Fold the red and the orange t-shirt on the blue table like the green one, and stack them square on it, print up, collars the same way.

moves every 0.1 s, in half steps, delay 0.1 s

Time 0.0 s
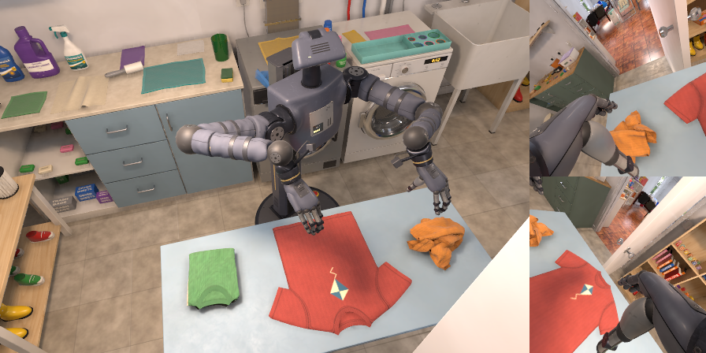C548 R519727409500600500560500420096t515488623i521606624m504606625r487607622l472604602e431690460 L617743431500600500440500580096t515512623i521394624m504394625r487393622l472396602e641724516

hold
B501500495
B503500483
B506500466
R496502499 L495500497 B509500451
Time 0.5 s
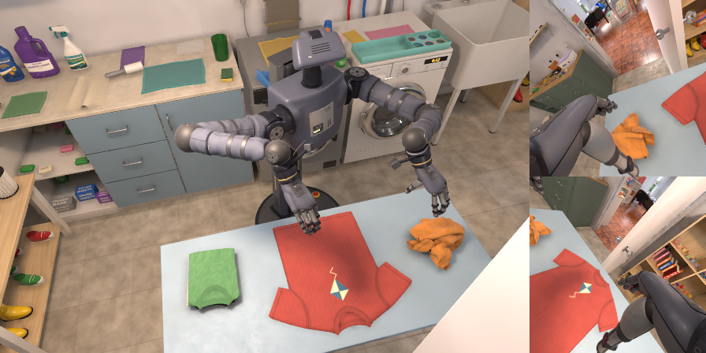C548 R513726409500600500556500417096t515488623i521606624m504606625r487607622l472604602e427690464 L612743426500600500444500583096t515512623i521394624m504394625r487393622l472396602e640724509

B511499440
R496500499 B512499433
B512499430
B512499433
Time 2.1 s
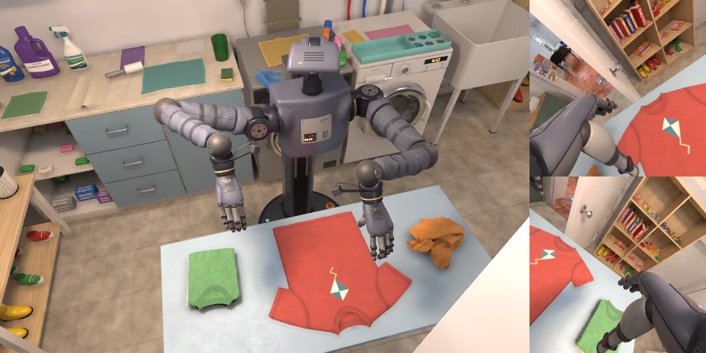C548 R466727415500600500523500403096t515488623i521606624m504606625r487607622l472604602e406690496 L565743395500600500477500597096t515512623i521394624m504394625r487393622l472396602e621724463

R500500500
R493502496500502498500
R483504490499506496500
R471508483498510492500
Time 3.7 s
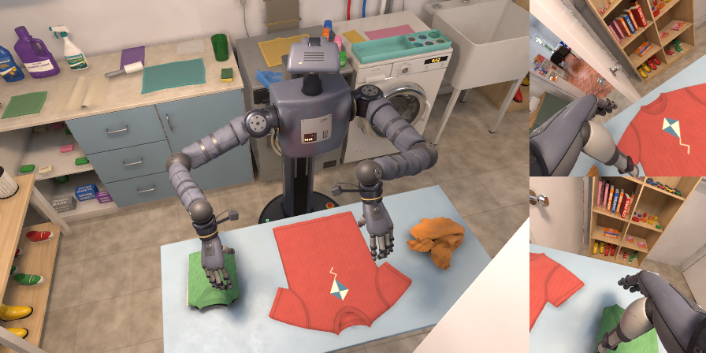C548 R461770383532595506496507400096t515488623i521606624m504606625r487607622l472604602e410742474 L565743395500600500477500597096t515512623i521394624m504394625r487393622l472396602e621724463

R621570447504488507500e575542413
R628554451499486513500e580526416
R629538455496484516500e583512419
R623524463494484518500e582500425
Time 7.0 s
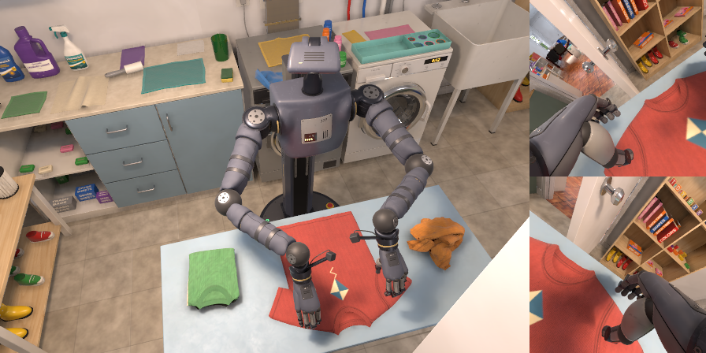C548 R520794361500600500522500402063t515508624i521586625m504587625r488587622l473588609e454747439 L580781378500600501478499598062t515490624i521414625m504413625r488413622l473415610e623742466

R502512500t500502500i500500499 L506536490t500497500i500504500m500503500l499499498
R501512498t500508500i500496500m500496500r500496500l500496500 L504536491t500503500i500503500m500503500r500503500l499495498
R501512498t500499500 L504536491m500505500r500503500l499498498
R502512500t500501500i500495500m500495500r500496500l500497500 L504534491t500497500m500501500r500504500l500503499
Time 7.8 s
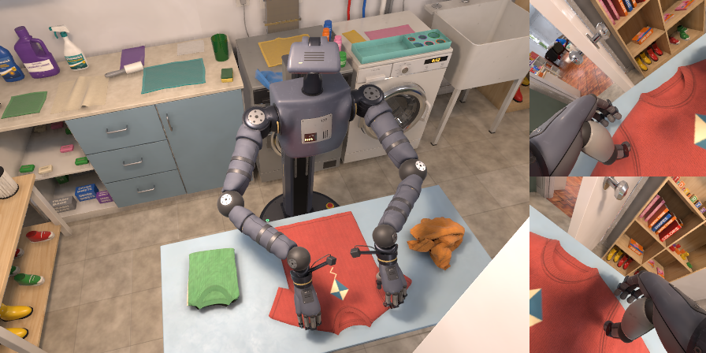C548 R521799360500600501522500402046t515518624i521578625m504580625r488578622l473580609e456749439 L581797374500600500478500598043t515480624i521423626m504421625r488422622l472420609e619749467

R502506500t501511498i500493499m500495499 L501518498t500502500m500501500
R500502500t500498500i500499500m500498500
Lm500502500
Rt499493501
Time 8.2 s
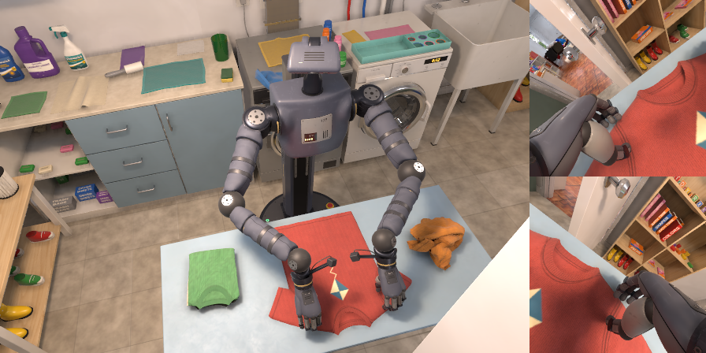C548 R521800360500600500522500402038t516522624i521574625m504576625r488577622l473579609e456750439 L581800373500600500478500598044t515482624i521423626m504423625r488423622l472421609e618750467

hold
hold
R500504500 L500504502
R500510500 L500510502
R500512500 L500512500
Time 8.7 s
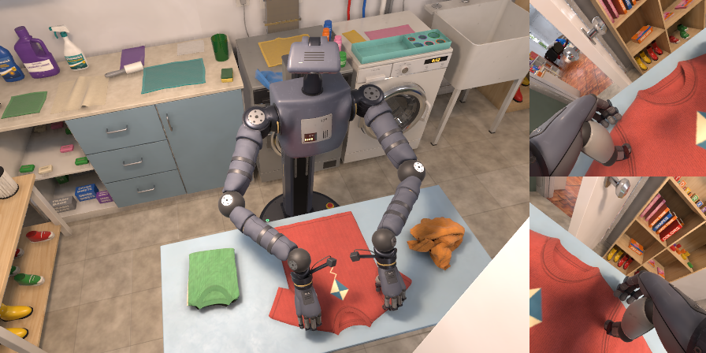C548 R521801360500600500522500402043t515517625i521576625m504576625r488577622l473579609e457750440 L581801374500600500478500598044t515483624i521423626m504423625r488423622l472421609e618750467

R500512500 L500512500
R500510500 L500512500
R500510502 L500510500
L500506500
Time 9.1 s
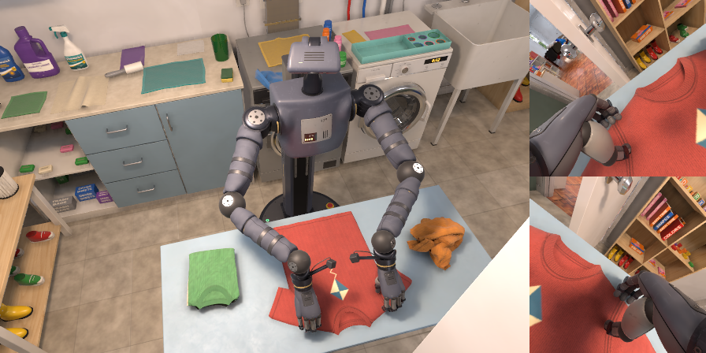C548 R521803360500600501522501402043t515517625i521576625m504576625r488577622l473579609e457751440 L581803373500600500478500598044t515483624i521423626m504423625r488423622l472421609e618751467

R500502500
hold
Ri500501500
R500502500
R500504500 L500504500
R500506500 L500506500
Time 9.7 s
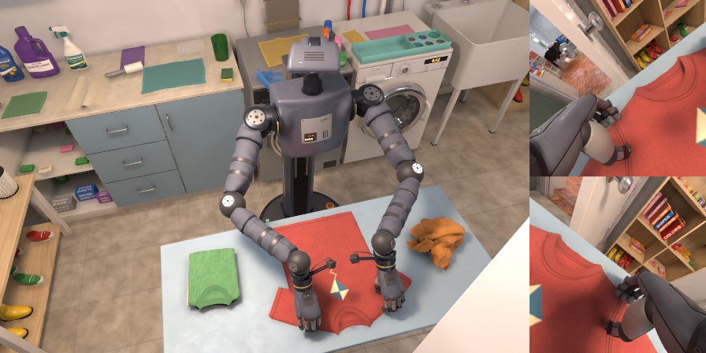C548 R521804360500600500522500402044t515517625i521576625m504576625r488577622l473579609e457751440 L581804373500600500478500598044t515483624i521423626m504423625r488423622l472421609e618751467

R500508500
Rm499501500
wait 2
Rt501500499
Ri501500500 Li500501500
Lm500501500
Rt501500500
Rm500501501 Li501501500
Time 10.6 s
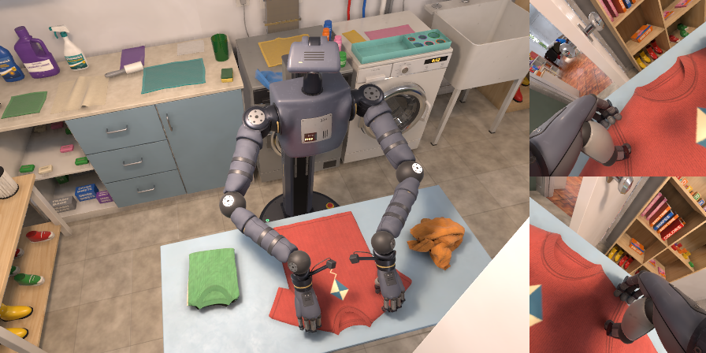C548 R521804360500600500522500402044t515517624i521576625m504576625r488577622l473579609e457751440 L581804374500600500478500598044t515483624i521424626m504424625r488423622l472421609e617751467

Rt501500501i500500501m501501501
Lt499500501
Rt501502501i500498501m500498501r500498500l500498500 Lt500498501i500502500m500502500r500502500l500503500
Rt500505500i500497500m500498500r500493500l500493500 Lt500496500i499503500r500507500l500507500
Rt501511498i500493498m500496499l500493500 Lt501490498i499506499m500503499l500507500
Rt501517497i500490498m500494499r500494500l500494500 Lt501485497i500509499m500505499r500506500l500506500
Rm500495499
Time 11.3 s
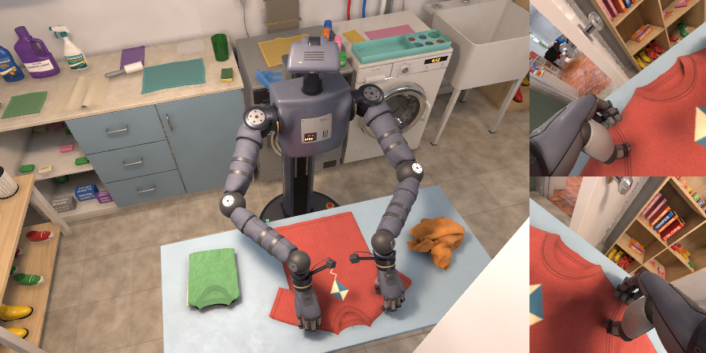C548 R521804360500600500522500402037t515521624i521573626m504574625r488571622l473573609e457751440 L581804374500600500478500598037t515479624i521427625m504426625r488429622l472427609e617751467

Rt501514497i500492499m500495499r500497500l500497500 Lt501487497i500508499m500505500r500503500l500503500
Rt500507498m500496499r500496500l500496500 Lm500504500r500504500l500504500
Rt500505499i500495499m500496500r500495500l500495500 Lt500493499i500506499m500505500r500504500l500504500
Rt500500501l500496500 Lt500498500i500503499r500504500l500504500
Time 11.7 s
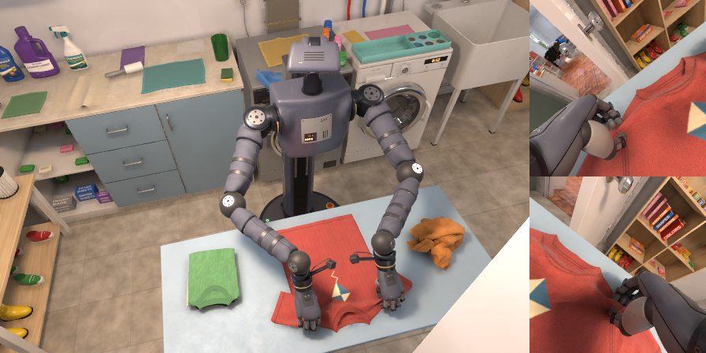C548 R521804360500600500522500402012t516538621i521563624m504567624r488567622l472569609e457752440 L581804373500600500478500598014t517463621i521436624m504432624r488433622l472431609e617751467

Rt500503500i500496500m500497501r500497500l500497500 Lt500498500i500504500m500503500r500504500l500504500
R500502500r500497500l500497500 Lm500502500r500504500l500504500
Rt500507498i499495499m500496500r500497500l500497500 Lt500495499i500504500m500503500
Rt500505498r500497500l500497500 L500502500t500496499i500504499m500503500r500503500l500503500
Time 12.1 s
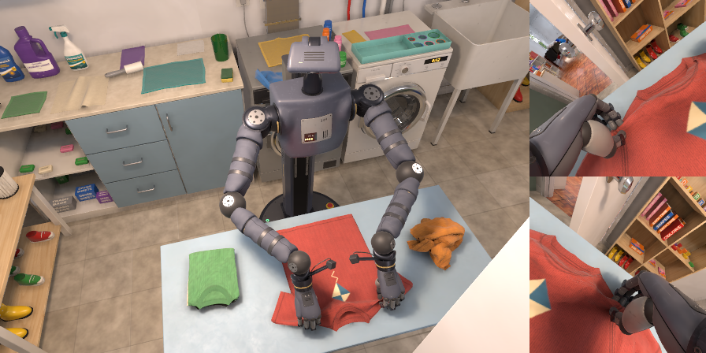C548 R521804360500600500522500402006t516540621i521560624m504563624r488561622l472563609e457752440 L581804374500600500478500598007t516460621i521440624m504437624r488439622l472437609e617751467

Rt501508497i500494498m500496499r500497500l500497500 Lt500492497i500506498m500504499
Ri500494499 Lt500493498m500504499r500503500l501503500
Rt501513495i500491497m500496499 Lt501488495i499508497m500505498
Rt501515494i499490497m500495499r500499500l500499500 L500500500t501487495i499509497m500504499
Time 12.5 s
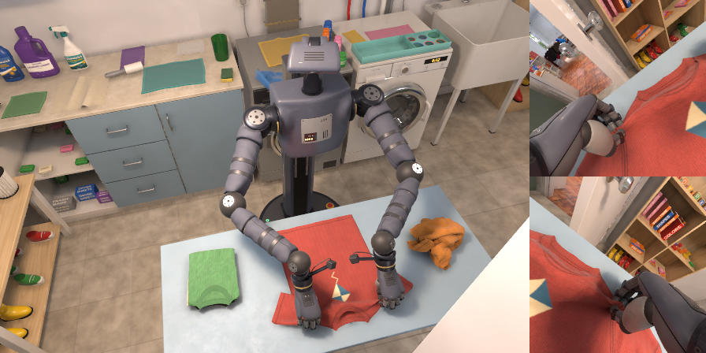C548 R521804360500600500522500402001t516542621i521558624m504559623r488558622l472560609e457752440 L581805374500600500478500598001t517457621i521442624m504441624r488442622l472440609e617752467

Rt502518493i499488496m500495499r500498500l500498500 Lt502483493i499512496m500505499r500501500l500501500
Rt502518491i499487495m500494498 Lt502482492i499513496r500501500l500501500
Rt502519491i500486495m500494498r500497500l500498500 Lt502482491i499514495m501506498r500502500l500502500
Rt502519491i500485495m500494498l500498500 Lt502481491i499515495m501506498r500503500l500503500
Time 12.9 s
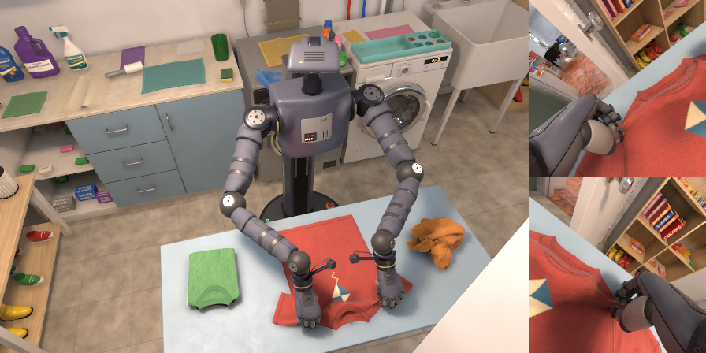C548 R521804360500600500522500402000t516543621i520558624m504558624r488556622l472558609e457752440 L581804374500600500478500598000t516456621i520442625m504443624r488444622l473442609e618751467

Lt502480490i500516494
Rt502520490i499485494m501493497r500498500l501498500 Lm500506498
R500504500i499484494m501493498 Lt502479490i500516494m500507498r500502500l500501500
Rt502521490 Lt502479490
Rl500499500 Li498517494l500501500
Ri498484494m500493497r500499500l500499500 Lt502478489m500507497r500501500l500502500
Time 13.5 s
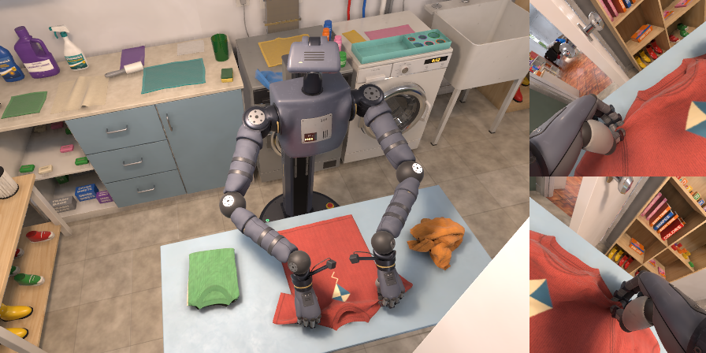C548 R521804360500600500522500402000t516543621i522557625m505557625r488553622l473555609e457751440 L581804374500600500478500598000t516457622i521442625m504444625r488448622l472445609e618751467

Rt503522490l500498500 Lr500501500
Ri498483493r500499500 Lt503477489i500518493m500507497r500502500
Rm500492497r500499500 Ll500501500
Rt503523489i500482493 Lm501507497
Rr500499500 Lt502476488
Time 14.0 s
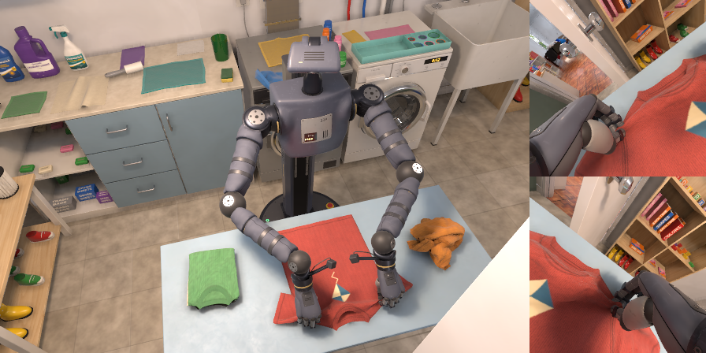C548 R521804360500600500522500402000t515544622i519558625m504556625r488552622l473553609e457751440 L582804374500600500478500598000t516457622i521443626m503445625r488449622l472447609e618751467

Rl500499500 Ll500501500
Rm501492496r500499500 Lm501508496
hold
R500502500500500500500 L500500500
R500492500498500500500 L500492500498500500500
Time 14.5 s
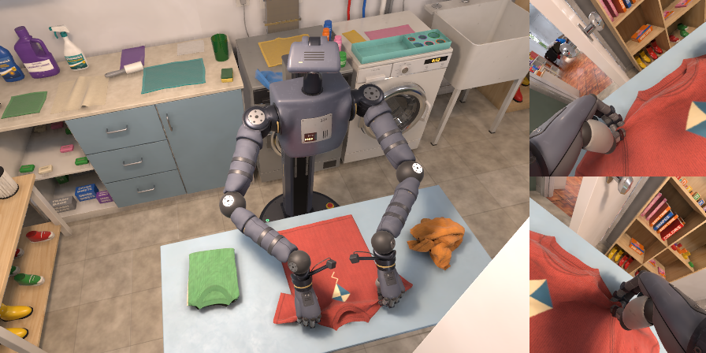C548 R521804360500600500522500402000t516544622i523557626m504556625r488551622l473552609e457751440 L582804374500600500478500598000t517457622i522443626m505445625r488450622l472448609e618751467

R500484500e493488498 L500482500i498518492
R500474500498500499500t503523488 L500474500498500499500
R500470500496500499500m501491496 L500472500498500499500
R500470500 L500470500496500499500
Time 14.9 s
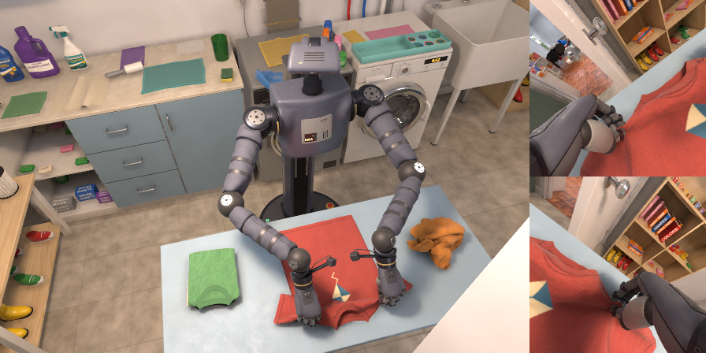C548 R521799360500600498521498402000t516544622i523557626m504556625r488551622l473552609e455749440 L581799374500600498478502598000t517456622i523443626m505445625r488450622l472448609e619750467

R501466498496500499500 L502468500496500499500
R501462498496500499500i497482493r500499500 L501464498496500499500
R502460500494500500500 L503460497494500500500
R504456499493500498500l500499500 L503456497493500498500
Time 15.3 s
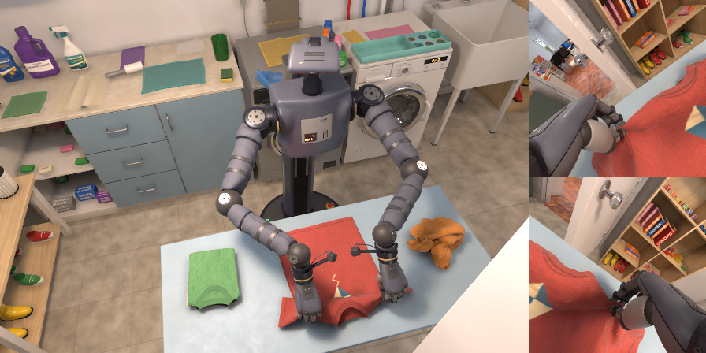C548 R521793360501600495521495402000t516544622i523556626m505556625r488550622l473552609e454748439 L582793373501600495478505597000t517456622i523443626m505445625r488450622l472448609e621748467

R505454497491500498500t503524488i497482492 L508452498491500498500e516478500
R507448494491500498500 L507448496491502498500
R509446494489500499500 L509446496491500498500
R509444494489500497500 L509444494489500499500
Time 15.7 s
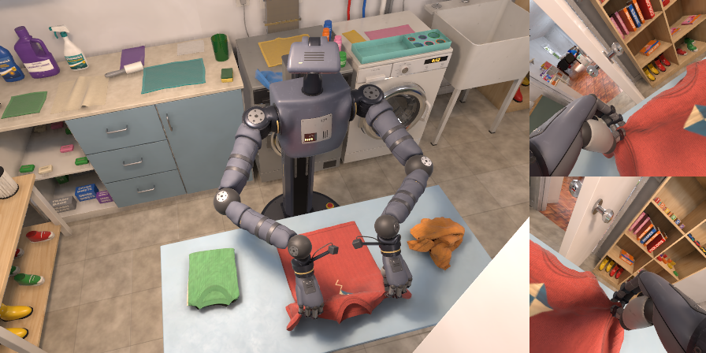C548 R523782359502599489521488403000t515544622i522556626m505556625r488550622l473551609e453745439 L583782372502599489479511597000t517456622i523443626m505445625r488450622l472448609e624744468

R509442494489500497500m500491496e497476495 L509442494487500497500
R511440493489500497500 L511442493489500497500
R511442493489500499500 L511440493489500497500
R513442493487500499500r500499500 L513440493487500497500
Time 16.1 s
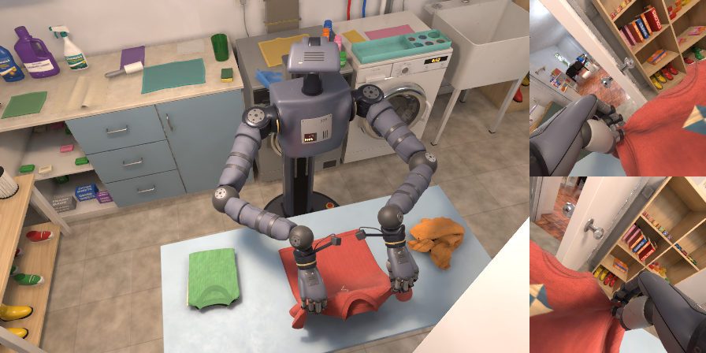C548 R525770357505598480521480404000t515544622i522556626m504555625r488550622l473551609e453740438 L585770370504598480479520596000t517456622i523443626m505445625r488450622l472448609e626740468

R513440493487500497500 L510440491487500497500e513474503
R513442493489500497500 L510442491489500499500
R510444491489500497500 L511444493489500499500
R510446491489500499500 L513446493489500497500
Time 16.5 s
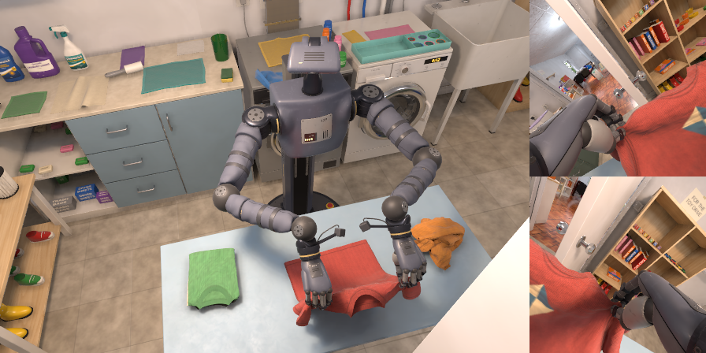C548 R528757355506596472520471407000t515544622i522556626m504555625r488549622l473551609e454737437 L588757368506596472479529593000t517456622i523443626m505445625r488450622l472448609e628735468

R511448493489500499500 L513448493489500497500
R511448493489500497500 L513448493489500499500
R513448493489500497500e505480497 L513450493489500499500
R514448490487500497500e511474493 L512448491487500497500
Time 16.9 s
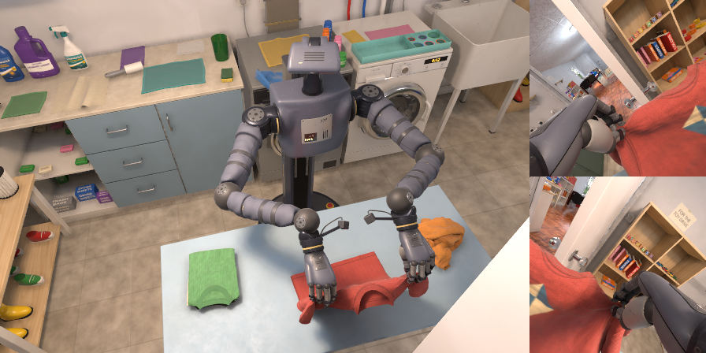C548 R530744353508593463520462410000t515544622i522556626m504555625r488549622l473551609e456732435 L591744366508593463480538590000t517456622i523443626m505445625r488450622l472448609e630730468

R514446490487500499500e511480495 L514448490487500497500
R514448490489500499500e515482494 L514448490489500497500
R514448490489500497500 L516446490489500497500
R514448490487500497500 L514448490489500499500
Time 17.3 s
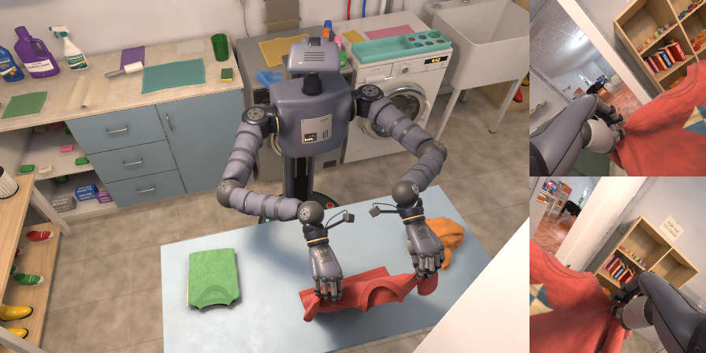C548 R533734350509589456519455413000t515544622i522556626m504555625r488549622l473551609e458729434 L594734364510589456481545587000t517456622i523443626m505445625r488450622l472448609e631727468

R514450490487500497500 L516450490489500499500
R514452490489500499500 L516452490489500497500e507480502
R514456490491500498500 L515456492489500497500e505480503
R514458490491500498500 L513458493491500498500e502480501
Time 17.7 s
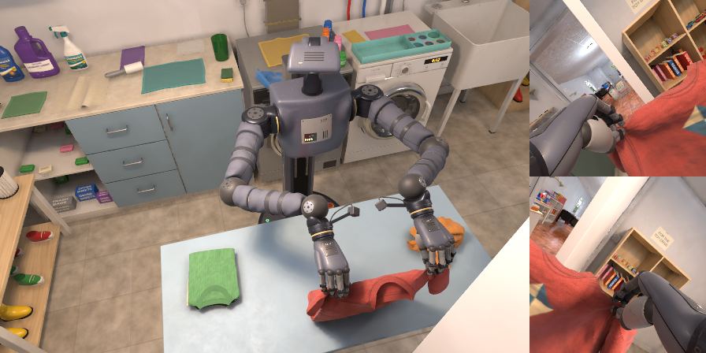C548 R537722347511585448518447417000t515544622i522556626m504555625r488549622l473551609e463724433 L597722361512585448482553583000t517456622i523443626m505445625r488450622l472448609e632722469

R511462493491500498500 L510464491492500500500
R509466494493500498500 L508466492494500500500
R507474494496500499500 L507474494496500499500
R507476494496500499500 L505476495496500499500
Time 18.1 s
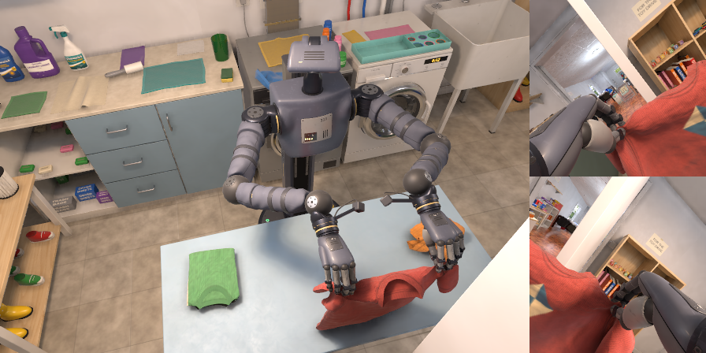C548 R539715346512582444518443420000t515544622i522556626m504555625r488549622l473551609e466721433 L599715359512582444482557580000t517456622i523443626m505445625r488450622l472448609e631719468

R505480495496500499500 L505480497496500499500
R505482497 L505482497
R503486497 L503488497
L502494500
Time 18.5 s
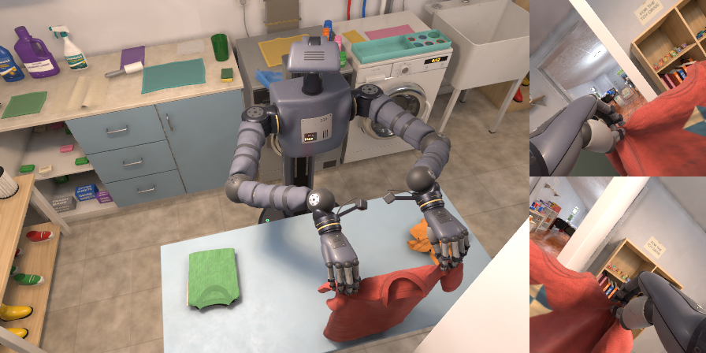C548 R540711345513581443517441421000t515544622i522556626m504555625r488549622l473551609e468719432 L600711358512581443483559579000t517456622i523443626m505445625r488450622l472448609e631718468

hold
hold
hold
hold
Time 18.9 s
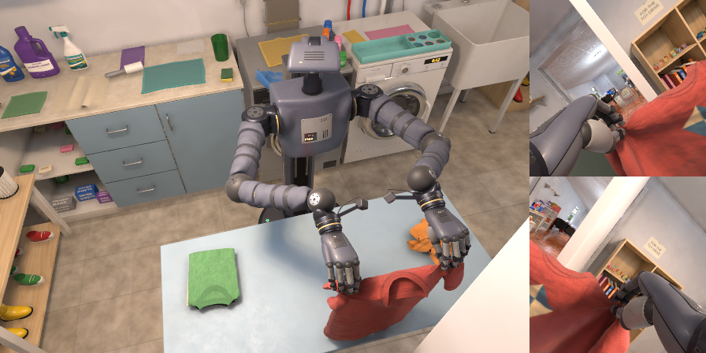C548 R540711344513581443517441421000t515544622i522556626m504555625r488549622l473551609e468719432 L600711358512581443483559579000t517456622i523443626m505445625r488450622l472448609e631718468

hold
hold
hold
hold
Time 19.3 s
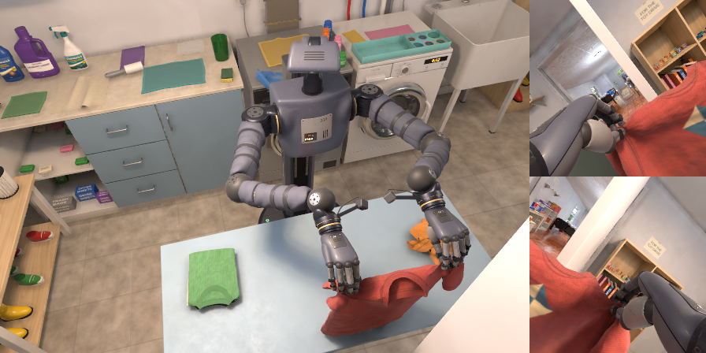C548 R540711344513581443517441421000t515544622i522556626m504555625r488549622l473551609e468719432 L600711358512581443483559579000t517456622i523443626m505445625r488450622l472448609e631718468

hold
hold
hold
hold
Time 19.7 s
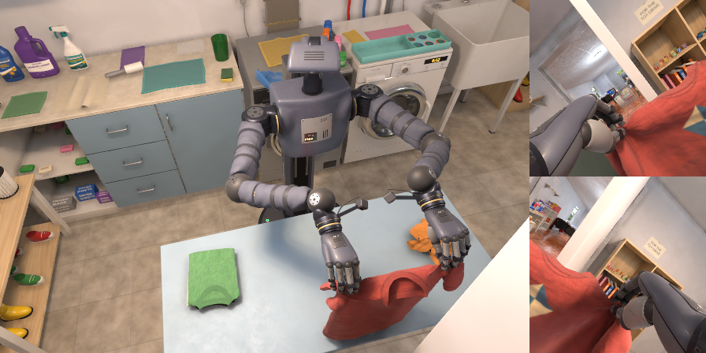C548 R540711344513581443517441421000t515544622i522556626m504555625r488549622l473551609e468719432 L600711358512581443483559579000t517456622i523443626m505445625r488450622l472448609e631718468

hold
hold
hold
hold
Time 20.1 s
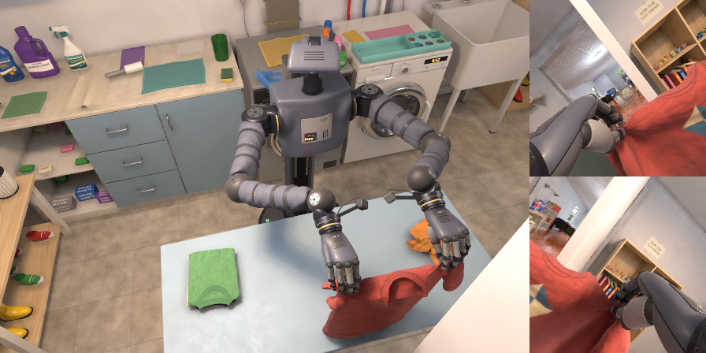C548 R540711344513581443517441421000t515544622i522556626m504555625r488549622l473551609e468719432 L600711358512581443483559579000t517456622i523443626m505445625r488450622l472448609e631718468

hold
hold
hold
hold
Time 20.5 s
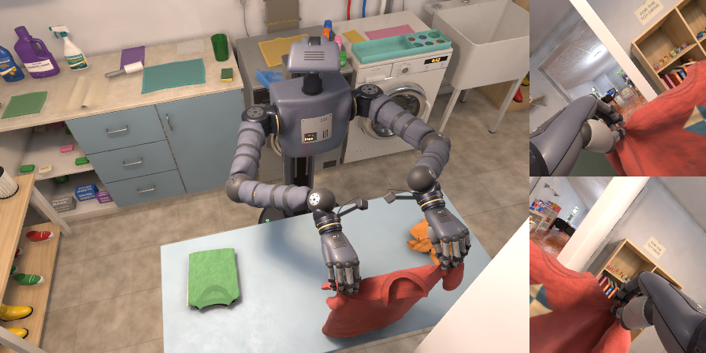C548 R540711344513581443517441421000t515544622i522556626m504555625r488549622l473551609e468719432 L600711358512581443483559579000t517456622i523443626m505445625r488450622l472448609e631718468

hold
hold
hold
hold
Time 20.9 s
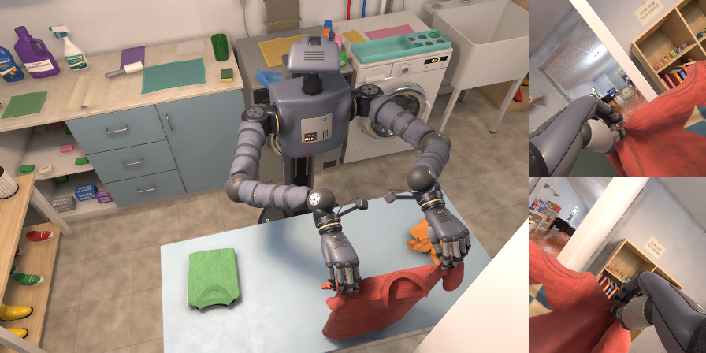C548 R540711344513581443517441421000t515544622i522556626m504555625r488549622l473551609e468719432 L600711358512581443483559579000t517456622i523443626m505445625r488450622l472448609e631718468

hold
hold
R497500511 L499500511
R495500522 L495500520
R494502526502500501500 L494500526502500500500
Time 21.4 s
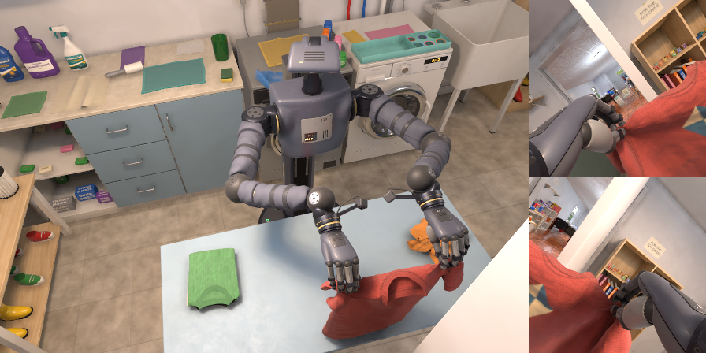C548 R540711346513581443517441421000t515544622i522556626m504555625r488549622l473551609e467720432 L600712359512581443483559579000t517456622i523443626m505445625r488450622l472448609e631718469

R495502528504500501500 L493502529504500501500
R492504527504500501500 L495504528504500501500
R492506527504500501500 L495506528504500501500
R495510530504500501500e479498505 L495510528504500501500
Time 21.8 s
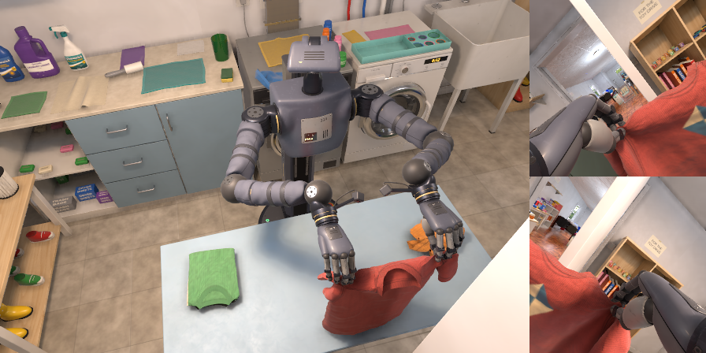C548 R538713352512583445518444419000t515544622i522556626m504555625r488549622l473551609e463721433 L599712366512583445482556581000t517456622i523443626m505445625r488450622l472448609e635719471

R494516533504500501500e481500505 L493518531506500500500e518504512
R492524533506500500500 L494526533506500500500
R492532533507500502500 L492530535506500500500
R492534533507500502500 L492536535507500502500
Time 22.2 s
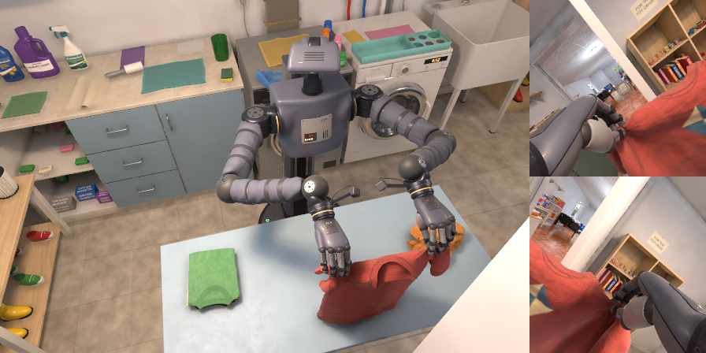C548 R537717359511585448518447417000t515544622i522556626m504555625r488549622l473551609e459722434 L597717372511585448482553583000t517456622i523443626m505445625r488450622l472448609e638720473

R494536534506500500500 L494536533507500502500
R492538535506500500500 L494536533507500502500
R492536535507498502500 L492536535506500500500
R492538533507498502500 L492538535506502500500
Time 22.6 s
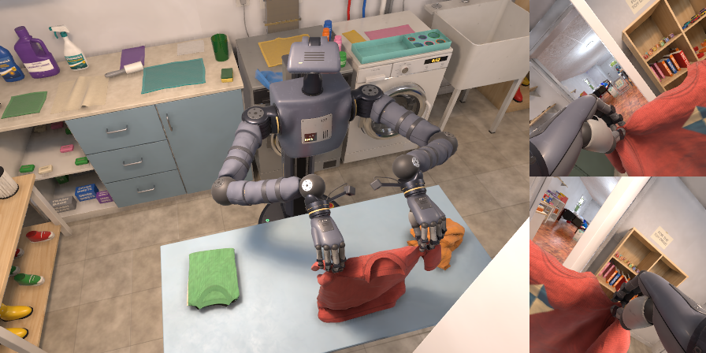C548 R535725366511587452519451415000t515544622i522556626m504555625r488549622l473551609e455726435 L596725379510587452481549585000t517456622i523443626m505445625r488450622l472448609e641724475

R494540534509498502500 L494540534508502500500
R494542534509496502500 L494540533509504502500e516510514
R492540533506496500500e476512510 L492542533507504502500
R490544534506496500500 L492544535506504500500
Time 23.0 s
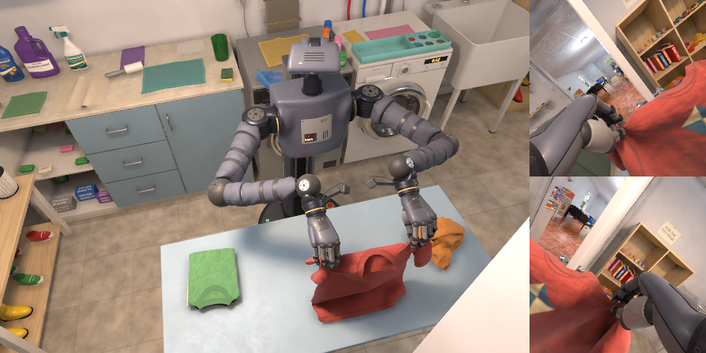C548 R534734374511590457521456413000t515544622i522556626m504555625r488549622l473551609e451730437 L594734387508589456483545588000t517456622i523443626m505445625r488450622l472448609e644728478

R492542535507496502500 L492544535506506500500
R492546535507494502500 L492546535507506502500
R492544535507494502500 L494544534507506502500
R492544535507494502500 L492544535508504500500
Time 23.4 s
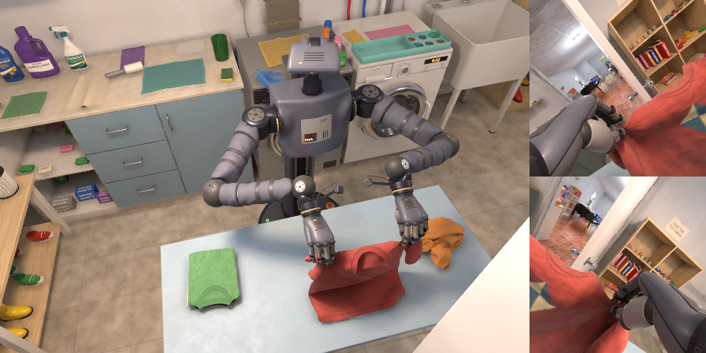C548 R532744381511591461525460412000t515544622i522556626m504555625r488549622l473551609e446733439 L592744395506591460486541590000t517456622i523443626m505445625r488450622l472448609e648732482

R492542535507494502500 L492542535508504500500
R492544535507496502500 L493542537506506500500
R492542535507496502500 L493542537506506500500
R493540537509496502500 L493542537508504500500
